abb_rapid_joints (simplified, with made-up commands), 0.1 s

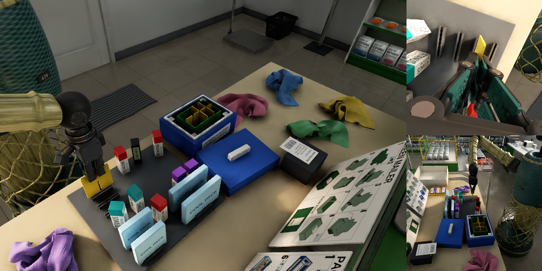R joints 140 56 36 128 -74 -67 -5, 568 -284 120, 0 1 -100, -88 48 0, 2. Torso joints 596. Base. Camera 968 -676 756, -16 70 -69, 96 28 6
MoveAbsJ [140.3,55.7,36.1,128.3,-74.1,-67.4,-5.0], v10, fine, tool0;
g_MoveTo 2.3;
Set_torso [596.4];
Set_base [0.0,0.0,0.0];

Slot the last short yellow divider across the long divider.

MoveAbsJ [143.1,55.1,38.9,126.9,-69.4,-71.1,-6.3], v300, fine, tool0;
g_MoveTo 0.0;
Set_torso [597.4];
